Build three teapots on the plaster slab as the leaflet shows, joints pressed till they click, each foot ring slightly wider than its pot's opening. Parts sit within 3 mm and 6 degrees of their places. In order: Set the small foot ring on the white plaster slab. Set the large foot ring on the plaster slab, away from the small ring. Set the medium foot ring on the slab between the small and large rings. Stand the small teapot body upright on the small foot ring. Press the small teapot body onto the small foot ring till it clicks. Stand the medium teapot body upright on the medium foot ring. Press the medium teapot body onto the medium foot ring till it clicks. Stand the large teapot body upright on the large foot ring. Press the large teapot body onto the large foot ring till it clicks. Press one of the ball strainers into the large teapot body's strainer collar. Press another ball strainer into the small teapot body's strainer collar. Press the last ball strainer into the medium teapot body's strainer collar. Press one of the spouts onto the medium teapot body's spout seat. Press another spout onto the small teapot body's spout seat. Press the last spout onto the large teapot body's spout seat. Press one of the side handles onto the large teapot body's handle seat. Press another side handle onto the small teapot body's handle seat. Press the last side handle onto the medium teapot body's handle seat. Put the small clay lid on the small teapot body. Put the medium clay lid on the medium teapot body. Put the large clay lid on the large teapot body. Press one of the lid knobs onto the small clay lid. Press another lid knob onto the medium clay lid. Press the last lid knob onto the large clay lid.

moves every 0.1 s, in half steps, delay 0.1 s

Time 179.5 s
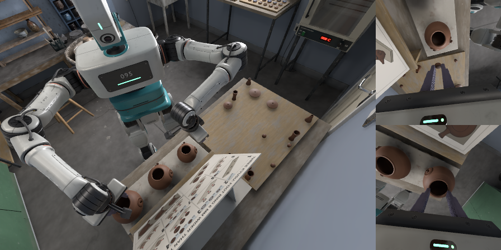C556 R420674277482598510447499415054e373596315 L501669341518597517441497581019e537600388

L436466410480520524500
L435474408479520526500
L430484408479520526500
L429492407479520526500
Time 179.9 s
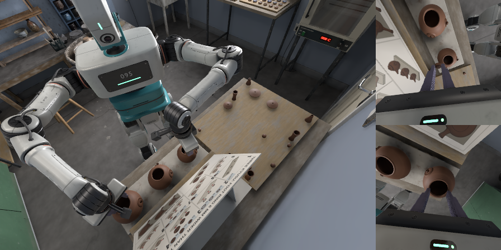C556 R420674277482598510447499415054e373596315 L487662321501600501454499589019e532599382

L426502408480520524500
L424510412480520524500
L423518415479520526500
L424526418479518526500
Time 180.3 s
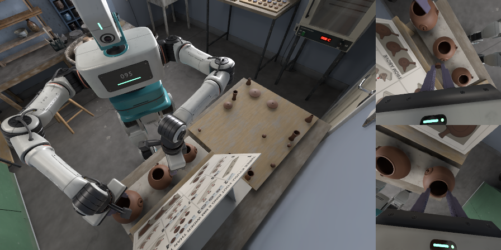C556 R420674277482598510447499415054e373596315 L473662304485598490467504594019e524604373

L423536424479518526500
R499506502 L420546430479520526500
R499512502 L421558441479520526500
R500518500 L427566453480518524500
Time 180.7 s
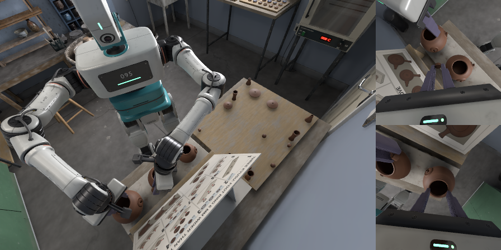C556 R420674277482598510447499415054e373596315 L454670286462590479481514597019e516614367

R500518500502500501500 L442560468482514520500
L460548481487510514500
R499518502 L479528493494506508500
hold
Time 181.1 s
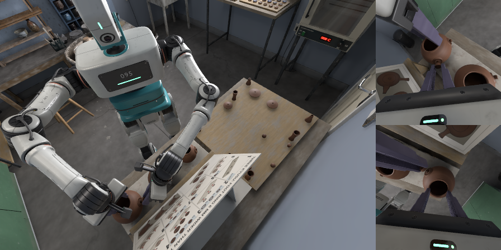C556 R420674277482598510447499415054e373597315 L442681280448581474488524596019e511626365

L501504498
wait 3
L501502498
L502502496
hold
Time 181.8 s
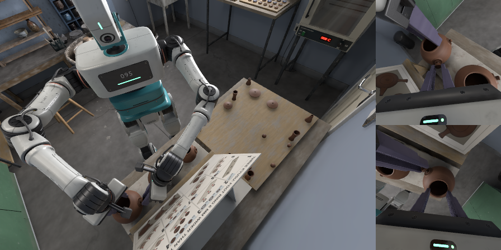C556 R420674277482598510447499415054e373597315 L442682280447581474488524596019e511628365

hold
hold
R497520501 L497504496501498498500
L495506496499498497500
R495524502 L493508497
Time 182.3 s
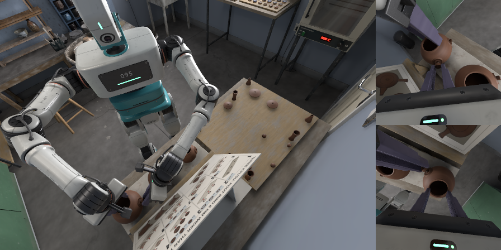C556 R420674277482598510447499415054e373597315 L442682280448581474488523596019e510628365

R495526502504500502500 L493508497
L489508495
R496526503 L487508494
R498526504 L486508496
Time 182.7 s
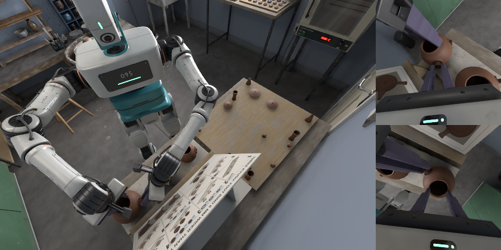C556 R420674277482598510447499415054e373597315 L440683280449581473488524596019e509628364

R501526503 L482510496
R503526504504500500500 L475512497501502503500
L473516496
R505524504504498497500 L470516497
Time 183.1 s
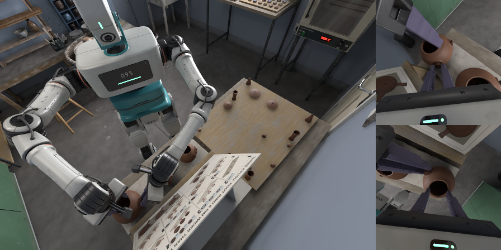C556 R420674277481598510447498415054e373597315 L440683279449582473487524596019e508628364

hold
hold
R503526504 L479512497
R499526502 L486508498500502500500
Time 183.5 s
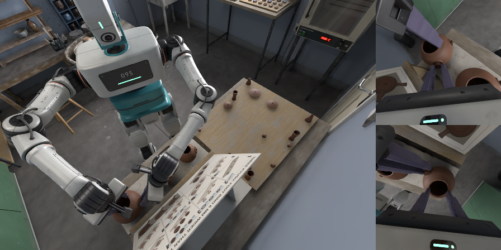C556 R420674277482598509447498416054e373597315 L440683279449582473487524596019e508628364

R496526503504500500500 L492506498500500500500
L496504498
L501502498
R495526502 L505500498
